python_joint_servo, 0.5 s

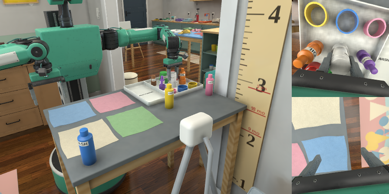R joints 91 54 -80 126 -84 98 -107, 450 -219 131, 0 0 -100, 0 -100 0, 110. L joints 89 88 -90 119 90 -89 31, 437 473 64, 0 -1 -100, 0 -100 1, 45. Torso joints 520. Base. Camera 1374 -317 489, -77 49 -41, 55 83 -5
right.servo_j([1.583, 0.946, -1.400, 2.207, -1.458, 1.711, -1.872])
right.gripper.move(0.110)
left.servo_j([1.561, 1.530, -1.580, 2.075, 1.563, -1.545, 0.544])
left.gripper.move(0.045)
torso.move(0.520)
base.move(0.000, 0.000, 0.000)

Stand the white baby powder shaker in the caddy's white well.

left.servo_j([1.560, 1.529, -1.580, 2.074, 1.563, -1.544, 0.545])
left.gripper.move(0.058)
